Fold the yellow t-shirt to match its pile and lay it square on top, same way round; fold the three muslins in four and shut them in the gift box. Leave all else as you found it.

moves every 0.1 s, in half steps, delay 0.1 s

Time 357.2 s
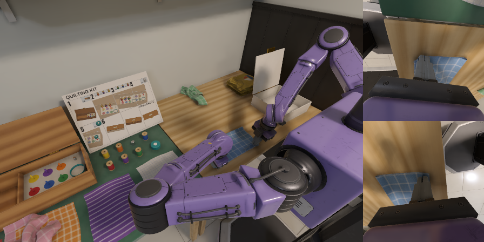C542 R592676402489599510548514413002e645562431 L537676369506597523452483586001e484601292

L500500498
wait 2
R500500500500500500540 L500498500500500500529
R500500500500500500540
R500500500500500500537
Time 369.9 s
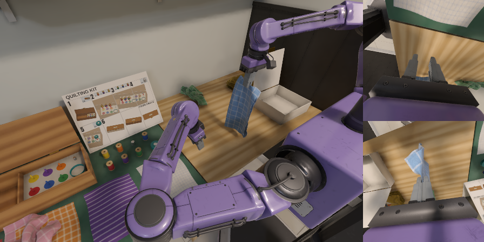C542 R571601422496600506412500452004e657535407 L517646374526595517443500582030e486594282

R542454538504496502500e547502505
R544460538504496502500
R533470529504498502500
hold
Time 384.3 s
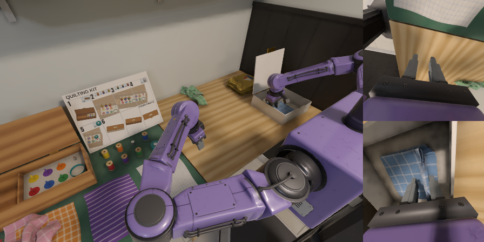C542 R639673468527595515417531454030e694583432 L517646374526595517443500582030e486593282

R498448498498500504500
R496428496497500506500e528490481
R493424495495500507500e528492481
R489426495495500509500
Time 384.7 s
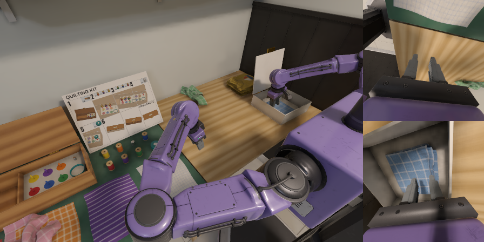C542 R639665468525596514416529453030e696581430 L517646374526595517443500582030e486593282

R487430493495500509500
R483434494495502509500
R483440492495502509500
R487456493
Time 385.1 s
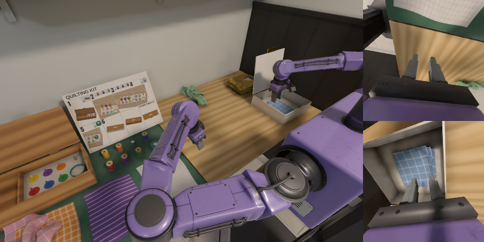C542 R637654467520597512415523453030e700580427 L517646374526595517443501582030e486594282

hold
hold
hold
hold
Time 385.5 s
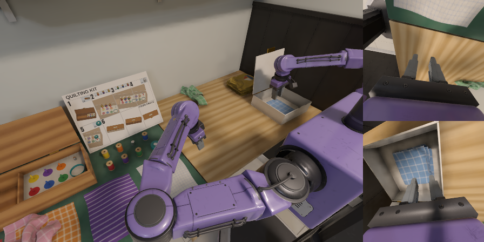C542 R635650466518598510414521453030e700579427 L517646374526595517443500582030e486594283

R464490486499494506500
R428480469499490512500
R397474459500486516500e456472519
R387476456502484518500e448476522
R387480460502484518500
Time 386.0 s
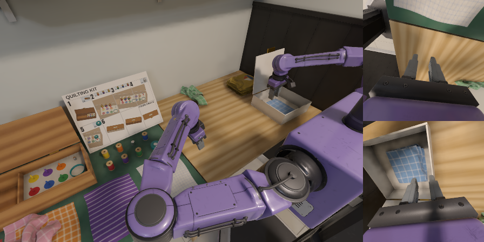C542 R627648463513599511415517450030e697576428 L517646374525595517443500582030e486593283

R390488464500484518500
R392494471502482520500
R391498477504480520500
R390504490506478519500e438498523
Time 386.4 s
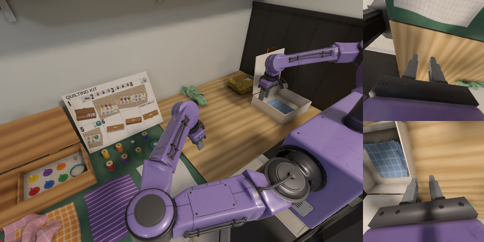C542 R608645457502599513419509441030e685571432 L517646374525595517443500582030e486593283

R390506502506476517500e434504523
R389510514506476517500e432510523
R388512524506476517500e430514522
R391514530508476517500e432520521
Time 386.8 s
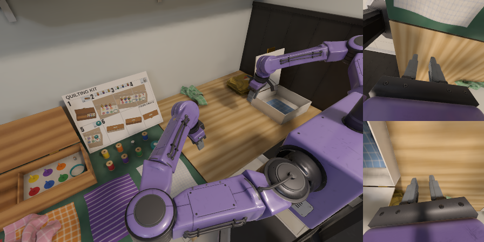C542 R593646456493599515426505433030e677571435 L517646374525595517443500582030e486593283

R393514534508476517500
R397516537508476517500
R400520541508476517500
R404526544510478517500
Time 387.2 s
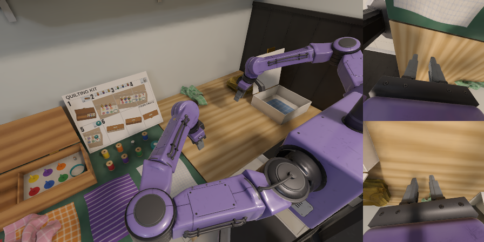C542 R576648461482597517435501424030e666574438 L517646374525595517443500582030e486593282

R405530550510478517500e435542511
R407536556510480515500e435552509
R408540562510480515500
R411544568510480515500
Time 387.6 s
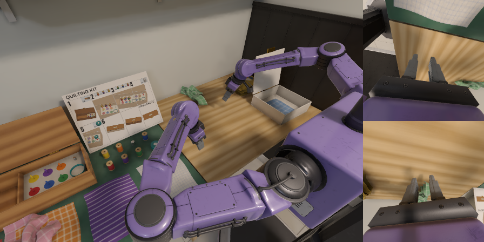C542 R561652468472594518444499417030e655580440 L517646374525595517443500582030e486593282

R417546569509480513500
R439534555509484511500
hold
hold
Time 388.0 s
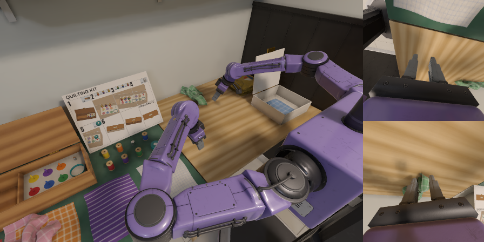C542 R548659478464592518453499412030e644589439 L517646374525595517443500582030e486593282

R499500506502500502500
R502500502
hold
R502502500
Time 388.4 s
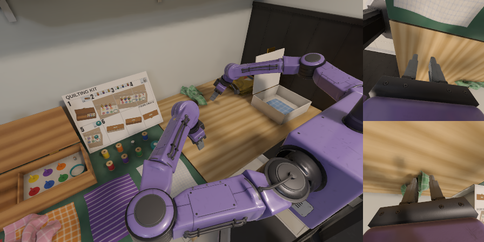C542 R546660480462591519455500411030e643590439 L517646374525595517443500582030e486593282

R504500496 B502500500
R507500491 B505500500
R510500485 B509500500
R512502483 B511500500
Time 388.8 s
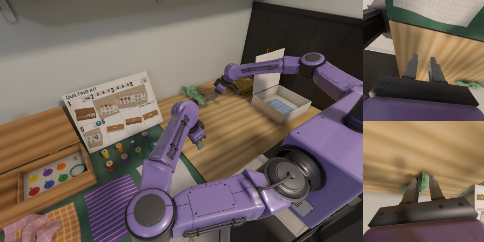C542 R546660480462590520455500411030e643590440 L517646375525595517443500582030e486593283

R516500476e525496505 B513500500
R519500472 B514500500
R523498467 B516500500
R522500465 B516500500
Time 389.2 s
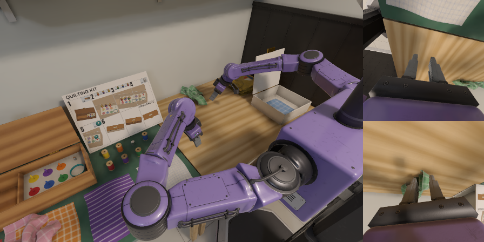C542 R546660481462591520454500411030e644589445 L514646379526595517443500582030e483593287

R520500466 B516500500
R520502466 B515500500
R520500466 B515500500
R519500470 B513500500
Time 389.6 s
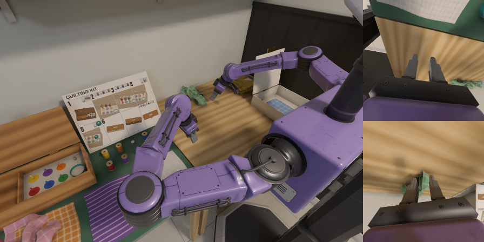C542 R546660481462590520454500411030e645587451 L510646385526595517443501582030e480593293

R516500476 B511500500
R514500480 B508500500
R510498485 B506500500
R507498489
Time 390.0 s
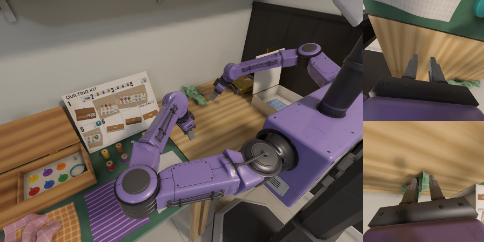C542 R546660480462591519455500411030e645585455 L508646389526595517443501582030e477593297

hold
hold
hold
hold
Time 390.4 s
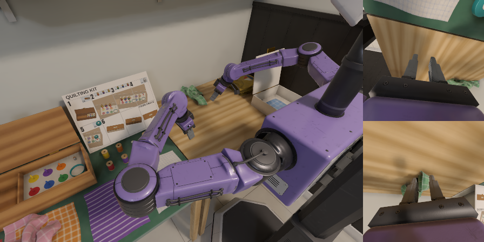C542 R546660480462591519455500411030e646584455 L508646389526595517443500582030e477593297

hold
R494506505499488490492
R491512509498478482500
R485518512497468474500
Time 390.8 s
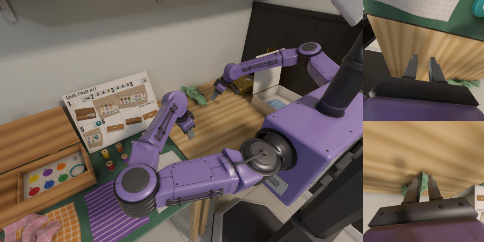C542 R546661480465592518458501409022e644585455 L508646389525595517443500582030e477593297

R483520512497464472500
R483520512499464470500
R485518514499462470500
R485518514499462470500
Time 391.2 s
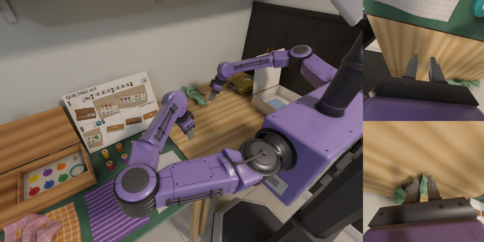C542 R544664482475596511475505403022e636587454 L508646389525595517443500582030e477593297

R483516514497464470500
R483518514497464470500
R485516514497466472500
R489512509498474480500
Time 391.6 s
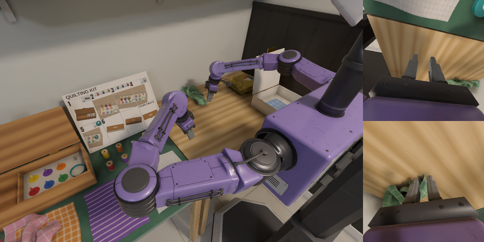C542 R541666484490599506496506400022e624591451 L508646389525595517443500582030e477593297

hold
R498502502
hold
hold
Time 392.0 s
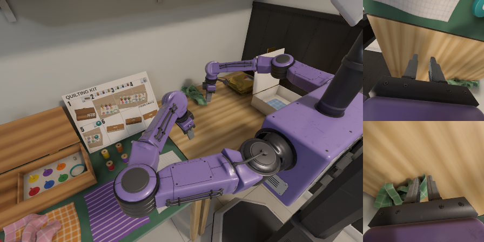C542 R540667485496600505505505400022e616594448 L508646389526595517443500582030e477593297

hold
R496514500500500496500
R490528501497500494500
R486538501495500492500
R486538501495500494500
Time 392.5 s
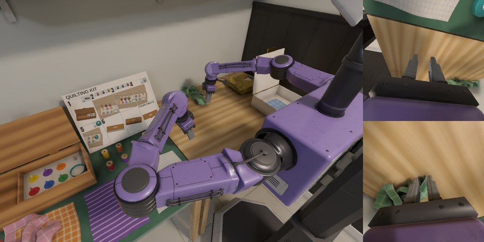C542 R540669485497600504505504400022e615596447 L508646389525595517443500582030e477593297

R490536501496500496500
R496536498
R498530498
R500524500
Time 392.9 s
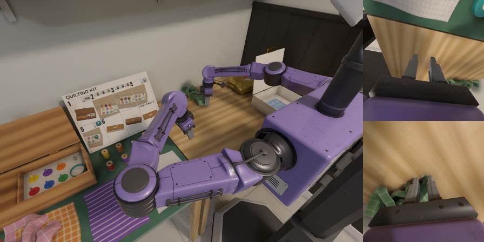C542 R538675486500600502505502400022e608601442 L508646389526595517443500582030e477593297

hold
hold
hold
hold
